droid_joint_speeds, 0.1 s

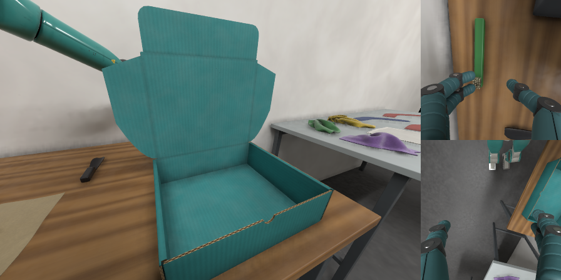R joints 103 61 -50 113 117 -110 -7, 344 -141 1176, 0 0 -100, 0 100 0, 126, tips 0 -75 146, 12 74 147, -12 74 147. L joints 40 99 -59 72 -71 56 -131, 376 685 885, 17 7 -98, -40 -91 -13, 49, tips 0 34 146, 12 -32 146, -12 -33 146. Torso joints 482. Base. Head 46 22. Camera 173 67 1076, 64 67 -38, 72 -69 0

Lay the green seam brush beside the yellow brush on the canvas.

[0.00, 0.00, 0.00, 0.01, 0.00, 0.00, 0.01, 0.00, 0.000, 0.000, 0.000, 0.000, 0.000, 0.000, 0.000, 0.000, 0.000, 0.44, -0.70, 0.03, -1.09, -0.29, 0.49, -0.34, 0.60, 0.000, 0.000, 0.000, 0.000, 0.000, 0.000, 0.000, 0.000, 0.000, 0.000, 0.000, 0.000, 0.00, 0.00, 0.00]
